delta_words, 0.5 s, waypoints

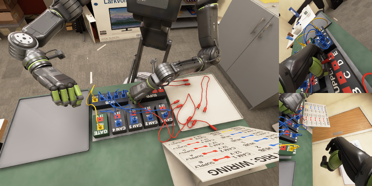R -206 386 198, 11 78 -62, 93 -31 -22, 11, tips 17 29 106, 17 66 108, 6 44 74, -10 40 66, -21 39 60. L 15 579 358, 0 100 0, 98 0 19, 5, tips 17 -28 107, 19 -53 108, 6 -43 74, -10 -40 66, -21 -39 59. Base. Camera 625, 4 82 56, 100 -5 0

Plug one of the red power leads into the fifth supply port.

R right 0 open 1t500500500i500500500m500500500r500500500l500500500 L right 1 up 7 tipaway 0 close 5t501494498i500503498m500500495r500500495l501500497 B500500500
